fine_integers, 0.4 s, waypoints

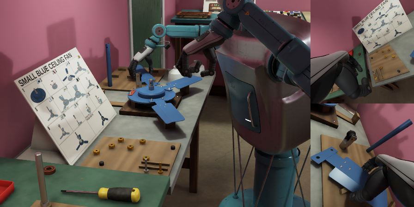R 357 -612 37, -5 -10 -99, 99 10 -6, 69, tips 15 5 124, 21 90 125, 4 88 125. L 465 230 273, 0 0 -100, -97 25 0, 11, tips 18 -28 106, 17 -66 108, 6 -43 74. Base. Camera 928 1211 616, -31 -88 -36, -94 33 -2
35726,-61227,3697,20854,23067,-1721,6930,1501,486,12418,2114,8988,12500,423,8843,12508,46549,22979,27296,19186,-24862,8,1126,1772,-2807,10621,1741,-6560,10783,643,-4306,7407,0,0,0

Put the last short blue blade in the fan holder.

35703,-61235,2913,20858,23064,-1715,5508,1532,1121,12433,2094,8634,12540,422,8750,12502,46559,22978,27268,19187,-24863,8,1126,1761,-2838,10672,1739,-6511,10793,641,-4333,7335,0,27,3
